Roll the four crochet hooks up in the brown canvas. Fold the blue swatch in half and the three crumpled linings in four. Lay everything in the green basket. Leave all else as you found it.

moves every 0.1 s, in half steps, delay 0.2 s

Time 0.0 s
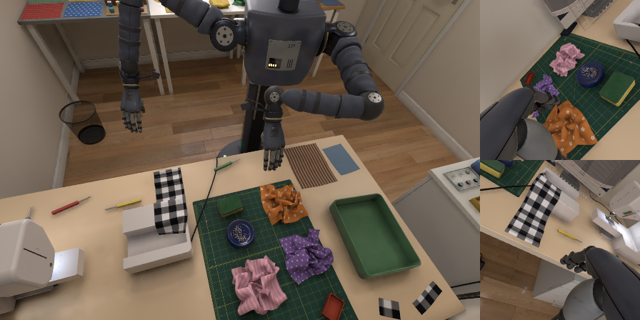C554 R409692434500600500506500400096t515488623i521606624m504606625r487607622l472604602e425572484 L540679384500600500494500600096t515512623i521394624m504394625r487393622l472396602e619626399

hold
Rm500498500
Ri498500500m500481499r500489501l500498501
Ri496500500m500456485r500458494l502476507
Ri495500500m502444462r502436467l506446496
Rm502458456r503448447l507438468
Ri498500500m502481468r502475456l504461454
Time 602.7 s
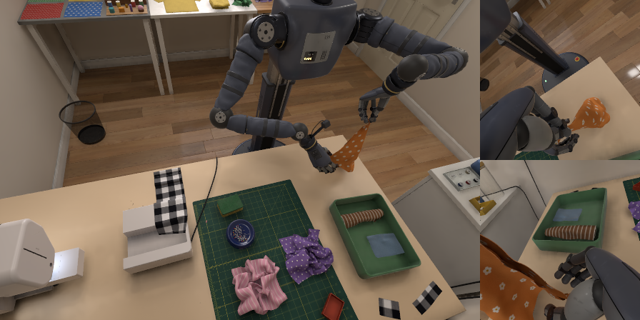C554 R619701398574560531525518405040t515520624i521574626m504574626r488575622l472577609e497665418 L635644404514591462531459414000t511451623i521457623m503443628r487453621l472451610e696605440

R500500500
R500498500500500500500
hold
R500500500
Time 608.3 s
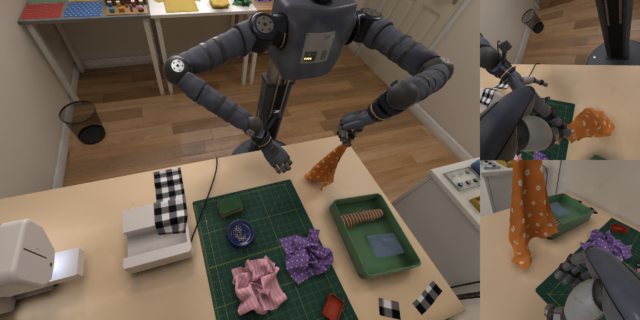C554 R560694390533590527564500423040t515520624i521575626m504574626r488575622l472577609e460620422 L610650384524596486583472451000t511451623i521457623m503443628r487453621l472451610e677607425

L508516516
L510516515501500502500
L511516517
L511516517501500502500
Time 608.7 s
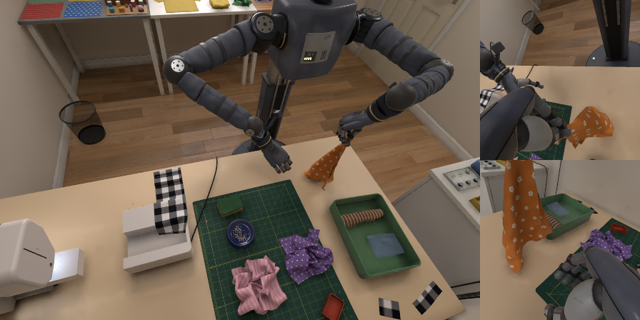C554 R560694390533590527564500423040t515520624i521575626m504574626r488575622l472577609e460620422 L612653387523596486583473451000t511451623i521457623m503443628r487453621l472451610e680610427

L509516518
L508514516
L511514517503500501500
L511514517
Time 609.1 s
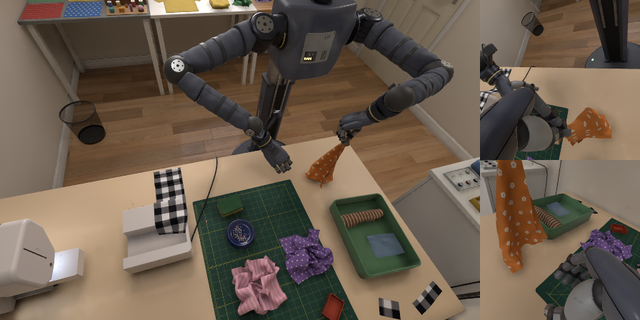C554 R560694390533590527564500423040t515520624i521575626m504574626r488575622l472577609e460620422 L614657391522597486583474451000t511451623i521457623m503443628r487453621l472451610e684612429

L509514518501500502500
L508512516
L507510514
L507506510
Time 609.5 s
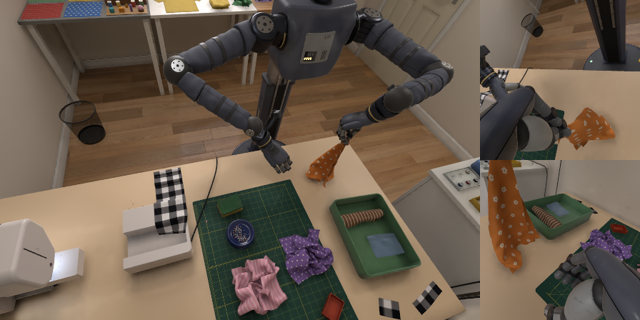C554 R560694390533590527564500423040t515520624i521575626m504574626r488575622l472577609e460620422 L616659394521597487584475451000t511451623i521457623m503443628r487453621l472451610e686614431

L504504507
hold
hold
hold
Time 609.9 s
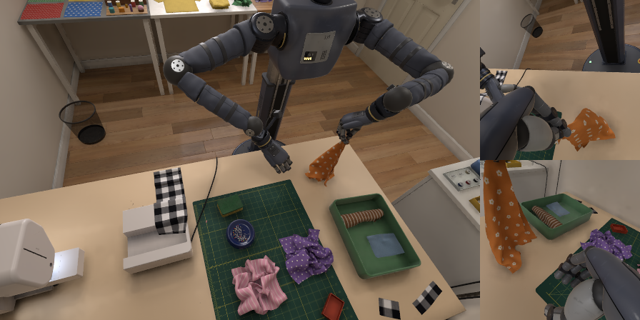C554 R560694390533590527564500423040t515520624i521575626m504574626r488575622l472577609e460620422 L617661396521597488584475451000t511451623i521457623m503443628r487453621l472451610e688615433

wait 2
R503500496498498501500t500502500i500497500m500499500r500494500l500494500
R508500494498494501500t500507499i500495499m500498499
R516500487500490500500t500504500i500495500m500496500r500497500l500498500
R523500484500486500500t500504499i500497499m500498499r500498500l500498500
R527500479500482500500t500508499i500495499m500497500 L502500499
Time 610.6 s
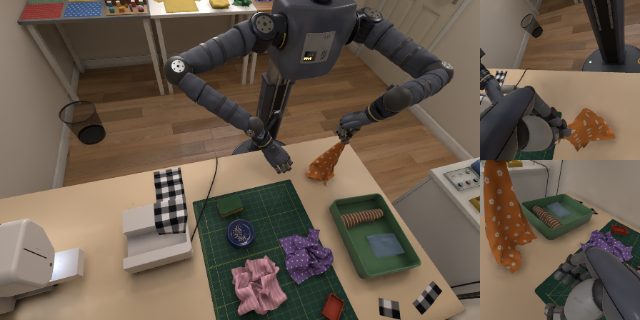C554 R561694389532591528566500425034t515523624i521571625m504573625r488570622l472572609e462620420 L617661396521597488584475451000t511451623i521457623m503443628r487453621l472451610e688615433

R532502479500480500500t500499500i500498500m500499500
R535502480500480500500t500504500i500496500m500498500
R536502479500480500500t500497501i500501501
R537502481500480500500
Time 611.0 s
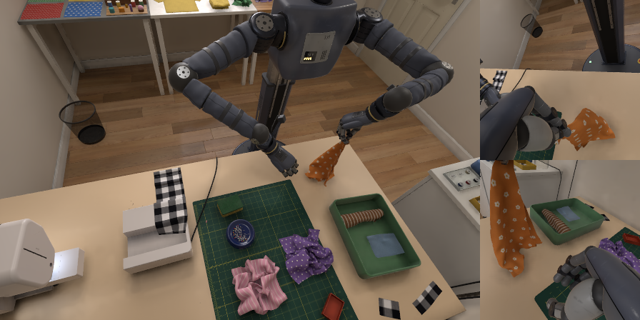C554 R567695384528591532575500434026t515527624i521567625m504570625r488569622l472571609e468623413 L617661396521597488584475451000t511451623i521457623m503443628r487453621l472451610e688615433

R538504482500480500500
R536504483500482500500i500501500
R536502483500482500500
R537502485500482500500
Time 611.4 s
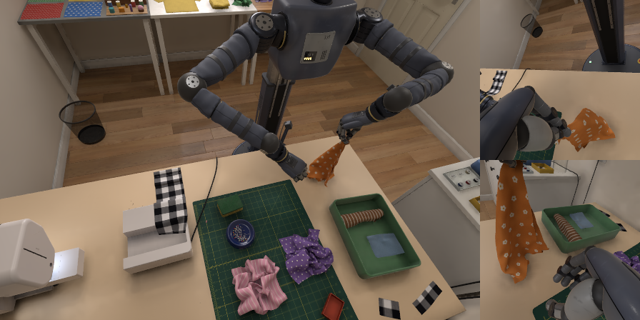C554 R575696380523591536584500446027t515526624i521568626m504569625r488569622l472571609e476626405 L617661396521597488584475451000t511451623i521457623m503443628r487453621l472451610e688615433

R540504486500482500500
R538506487500482500500e546510472
R539504489498482501500 Le503492501
R539504489498484501500
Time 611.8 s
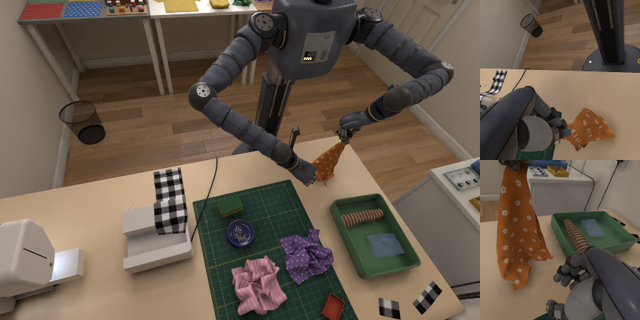C554 R583696377518590539591500458028t515526624i521568626m504569625r488569622l472571609e486629399 L617661396521597488584475451000t511451623i521457623m503443628r487453621l472451610e688615433

R540504490500486500500
R538504491500488500500
R538504491499490498500
R539504493499492498500
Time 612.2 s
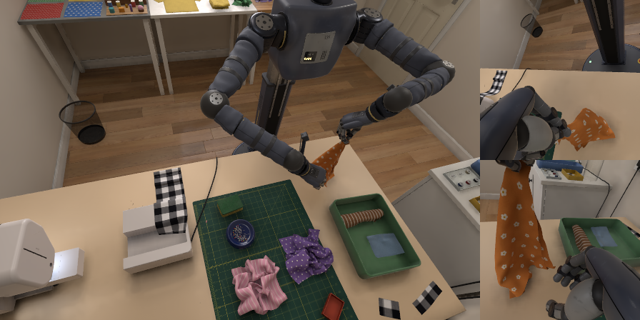C554 R592697375513590541595500469028t515526624i521568626m504569625r488569622l472571609e495632395 L617661396521597487584475451000t511451623i521457623m503443628r487453621l472451610e688614433

R540506495500492500500
R540506495500490500500
R539506493500490500500
R539506493498490501500
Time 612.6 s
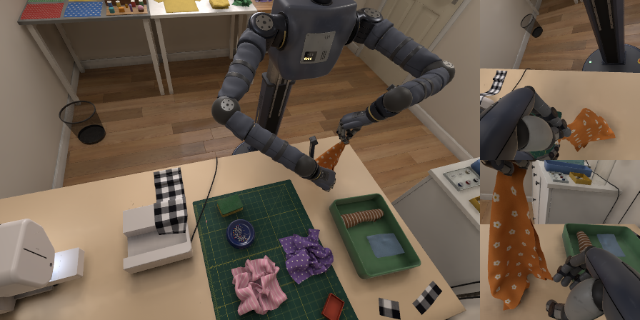C554 R600698373510590541597500476028t515526624i521568626m504569625r488569622l472571609e505635392 L617661396521597488584475451000t511451623i521457623m503443628r487453621l472451610e688614433

R538508496498490501500
R539512498500488500500
R537516501500486500500
R525524505500490500500
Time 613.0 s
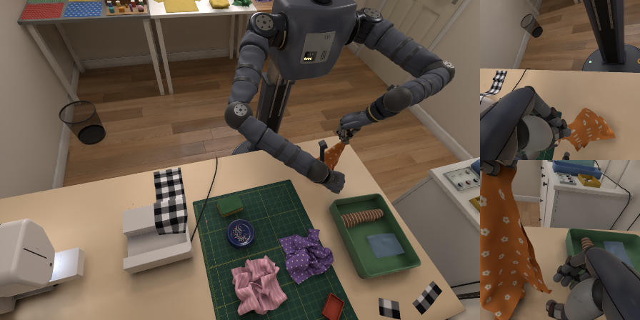C554 R608700372507591542599500484028t515526624i521568626m504569625r488569622l472571609e516637390 L617661396521597488584475451000t511451623i521457623m503443628r487453621l472451610e688614433

R514532509500494500500e522510504
R505536513
R502534517
R498532517
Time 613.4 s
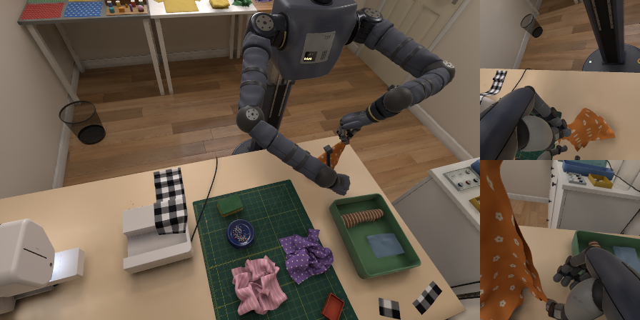C554 R613705373504590543600500491028t515526624i521568626m504569625r488569622l472571609e522639391 L617661396521597488584475451000t511451623i521457623m503443628r487453621l472451610e688614433

R498526514
R498518510
R498512505
R497506504
